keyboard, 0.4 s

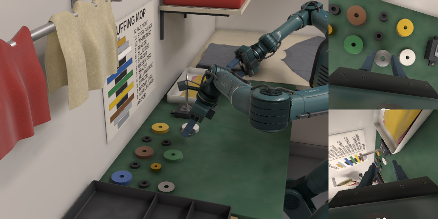R 230 587 1451, -76 46 -45, 40 89 24, 50. L 68 647 1164, -41 90 14, 31 0 95, 45. Base. Camera 700, -1 44 90, 100 1 0

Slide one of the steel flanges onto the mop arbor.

L> d7 r54 w28 e5 x5
